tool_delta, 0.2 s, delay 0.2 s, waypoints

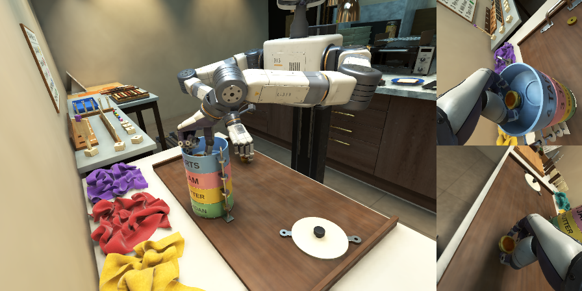R 64 457 813, -1 100 0, 39 0 -92, 23, tips 15 21 124, 15 73 125, 6 44 72, -10 40 64, -21 39 58. L -87 295 554, -17 97 -18, 75 0 -66, 27, tips 15 -18 124, 15 -75 125, 6 -44 70, -10 -40 62, -21 -39 56. Base. Camera 488, -4 43 90, 99 10 0

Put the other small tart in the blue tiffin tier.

R499500481500500500484t500505499i500496499m500500497r500500497l500500498 L496501483499501500501t500500500i500500500m500500503r500500502l500501502 B500500500
